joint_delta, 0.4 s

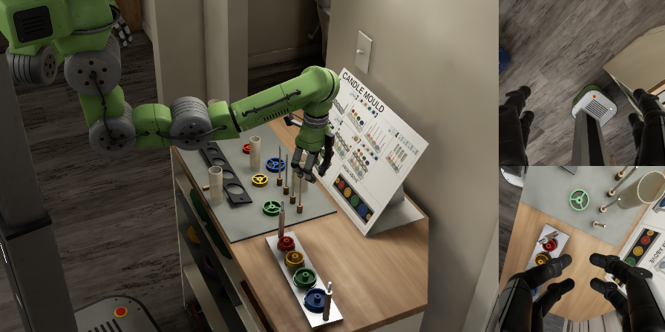R joints 23 6 68 36 123 143 84, 531 -388 198, -1 -1 -100, 96 28 -1, 22, tips 18 -20 146, 18 18 146, -18 19 145, -18 -18 146. L joints 45 -21 96 42 108 161 -169, 363 479 249, 0 0 -100, 61 -79 0, 126, tips 18 74 147, 18 -74 147, -18 -74 147, -18 74 147. Torso joints 833. Base. Camera -302 -1359 1200, 44 66 -61, 83 -55 0

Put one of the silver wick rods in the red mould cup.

R445522427522554432619487t500506500i500494499m500494500r500506500 L501498501501500500499500 B500500500
